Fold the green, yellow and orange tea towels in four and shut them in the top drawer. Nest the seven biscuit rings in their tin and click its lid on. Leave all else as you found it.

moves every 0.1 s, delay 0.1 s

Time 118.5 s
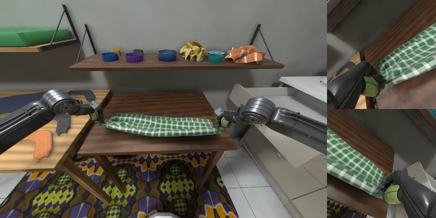C538 R567600339499600500504500600000t516543625i522556625m505558625r487552622l473554609e626563266 L420599349500600500495500400000t512456622i521449626m504448625r488453622l473451609e373567264 E500538

R501478502 L500478496
R501478502 L500478496500499500500
R500477502500499500500e498490505 L501477496500499500500
R500477502 L501478496500499500500
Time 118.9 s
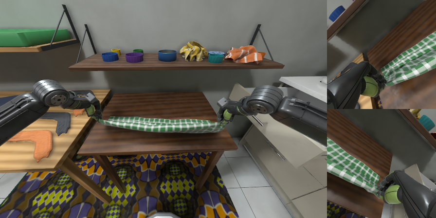C538 R567591340499600500503500600000t516543625i522556625m505558625r487552622l473554609e625560268 L420590348500600500496500400000t512456622i521449626m504448625r488453622l473451609e373565265 E500538

R501477502 L500478496500499500500
R501478501500499499500 L500478495500499500500
R501477502 L501477496500499500500
R501478502500499500500 L501477496500499500500
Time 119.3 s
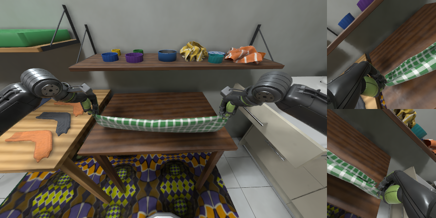C538 R567581342500600500501500600000t516543625i522556625m505558625r487552622l473554609e624557270 L420581346500600500498500400000t512456622i521449626m504448625r488453622l473451609e374563267 E500538

R501478502 L500478496500499500500
R500478501 L500478496500499500500
R500477501500499500500 L500478496500499500500e502491505
R501477502 L500478495500499500500e502489505
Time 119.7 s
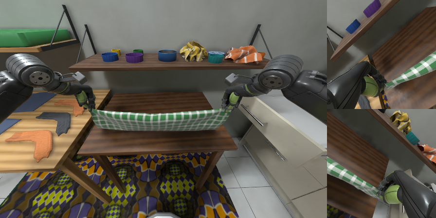C538 R568572343500600500500500600000t516543625i522556625m505558625r487552622l473554609e623554273 L420572345500600500499500400000t512456622i521449626m504448625r488453622l473451609e375560269 E500538

R501477502 L500478495500499500500
R500478502500499500500 L501478495500499500500
R501478502 L501478496500499500500
R501478502 L500478496500499500500
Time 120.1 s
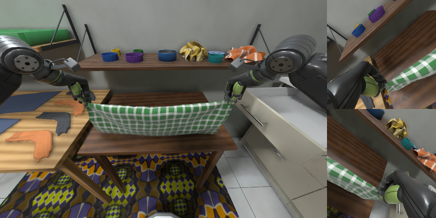C538 R568563344500600499499501600000t516543625i522556625m505558625r487552622l473554609e620551276 L420562343500600500500500400000t512456622i521449626m504448625r488453622l473451609e376556272 E500538

R501479501501499500500 L500479496500499500500
R501481501e496489503 L500481496
R500485501 L501485497500499501500
R500489500 L500489498
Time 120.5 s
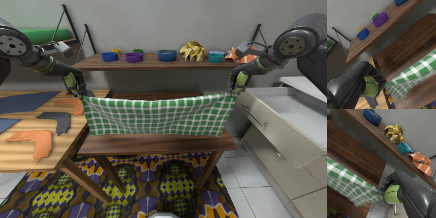C538 R568554345500600500498500600000t516543625i522556625m505558625r487552622l473554609e618547278 L420554342500600500502500400000t512456622i521449626m504448625r488453622l473451609e378553274 E500538

R500493499 L500494498
hold
hold
hold
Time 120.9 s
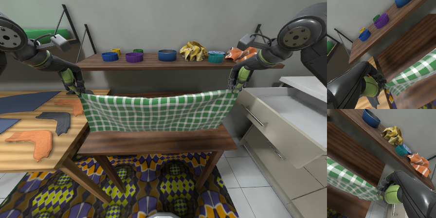C538 R568551345500600500498500600000t516543625i522556625m505558625r487552622l473554609e618545279 L420551341500600500502500400000t512456622i521449626m504448625r488453622l473451609e379551275 E500538

hold
hold
hold
hold
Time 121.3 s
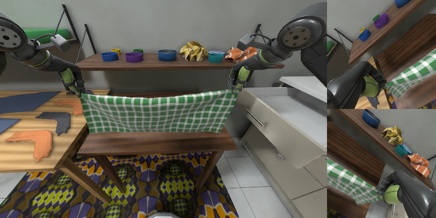C538 R568551345500600500498500600000t516543625i522556625m505558625r487552622l473554609e618545279 L420551341500600500502500400000t512456622i521449626m504448625r488453622l473451609e379551275 E500538

hold
R501499496 L500499495
R501500491 L500499491
R501500486 L501500486
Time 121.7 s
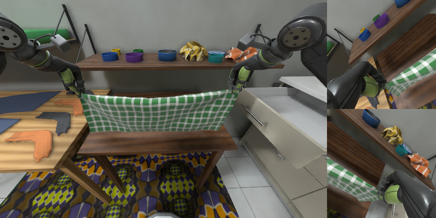C538 R568551344500600500498500600000t516543625i522556625m505558625r487552622l473554609e618545279 L420551341499600500502500400000t512456622i521449626m504448625r488453622l473451609e378551275 E500538

R501500482 L501500483
R500500480 L501500480
R500501479 L501500479500500499500
R501501479 L500501479
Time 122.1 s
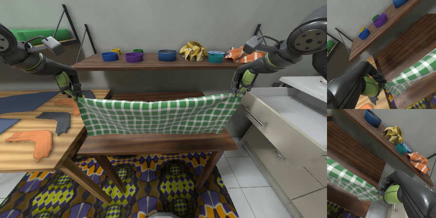C538 R568552338500600500498500600000t516543625i522556625m505558625r487552622l473554609e621546275 L420552334499600500503500400000t512456622i521449626m504448625r488453622l473451609e376552271 E500538

R501501479 L500501479
R501501479 L501501479
R501502479 L501502479
R501504479 L501503479
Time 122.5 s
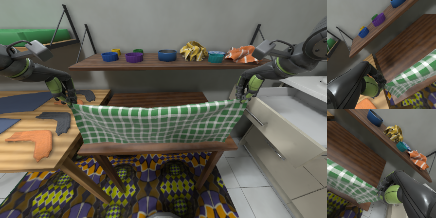C538 R569553330500600500498500600000t516543625i522556625m505558625r487552622l473554609e624547270 L421553326500600500502500400000t512456622i521449626m504448625r488453622l473451609e373553266 E500538

R501506480 L501505480
R501509482 L501509482
R500511484 L500512484
R500514487499499500500 L500515487
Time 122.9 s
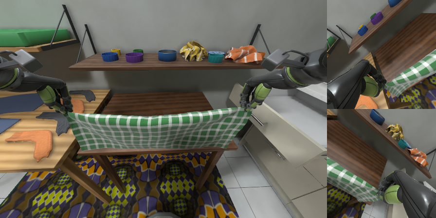C538 R569555322500600500498500600000t516543625i522556625m505558625r487552622l473554609e627548265 L421555318500600500502500400000t512456622i521449626m504448625r488453622l473451609e370553259 E500538

R500516490 L500516489
R501518493 L501518493
R501519495 L501519496
R500520497 L500520497
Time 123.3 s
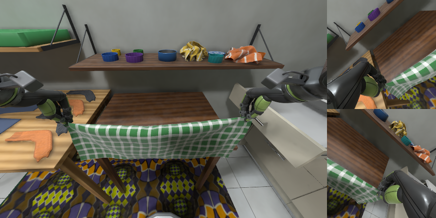C538 R569563317500600500497500600000t516543625i522556625m505558625r487552622l473554609e629551259 L421563313500600500502500400000t512456622i521449626m504448625r488453622l473451609e368555251 E500538

R500520499 L500519498
R500520500 L500519500
R500520501 L500519502
R501519504 L500519505
